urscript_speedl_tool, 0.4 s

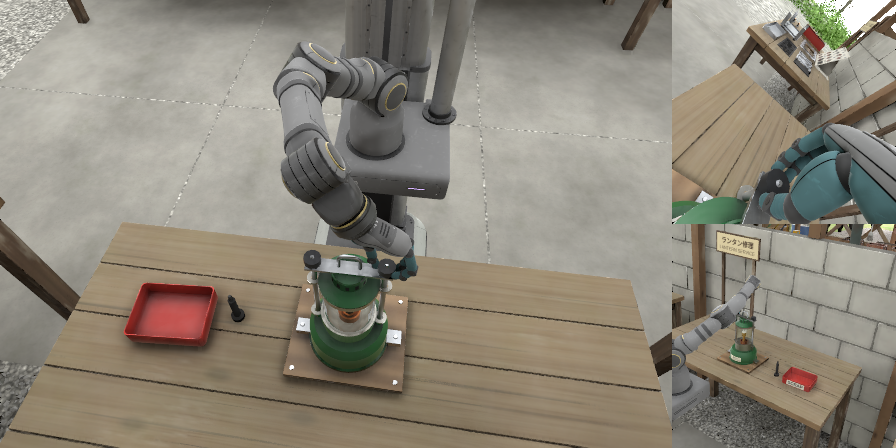R 67 580 353, -1 100 0, 95 1 -32, 20, tips 13 23 104, 18 55 105, 4 55 104. Base. Camera 868, -2 80 60, 100 2 0

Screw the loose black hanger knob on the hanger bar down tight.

speedl(in_tool([0.001, -0.001, 0.003, 0.00, 0.01, 1.27]), a=5)
rq_move(243)
set_thumb([0.001, 0.005, -0.003])
set_index([-0.001, -0.003, -0.001])
set_middle([0.000, 0.000, 0.000])
set_base([0.000, 0.000, 0.000])
